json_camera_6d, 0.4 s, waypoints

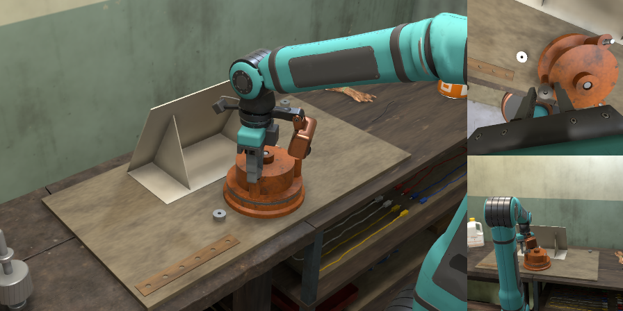R 45 33 1280, 0 84 54, 30 -52 80, 36. Camera 841, 0 -84 -54
{"arm": {"position": [0.045, 0.033, 1.280], "rotation": [-0.954, -0.158, 0.254, 0.300, -0.515, 0.803], "gripper": 0.036}}

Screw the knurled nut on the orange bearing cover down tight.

{"arm": {"position": [0.045, 0.033, 1.280], "rotation": [-0.783, 0.340, -0.521, -0.622, -0.423, 0.659], "gripper": 0.036}}
